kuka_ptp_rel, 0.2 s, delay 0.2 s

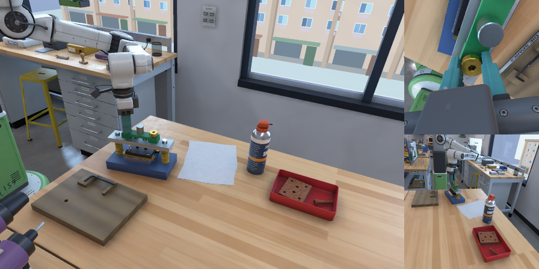R joints -64 71 92 113 -72 -96 -89, 713 34 154, 0 0 -100, 65 -76 0, 28. Torso joints 594. Base. Camera 1278 -690 667, -31 80 -51, 92 38 4

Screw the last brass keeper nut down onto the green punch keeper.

PTP_REL {A1 0.59, A2 2.10, A3 1.57, A4 -0.14, A5 -1.15, A6 1.88, A7 24.73}
GRIP(22.5)
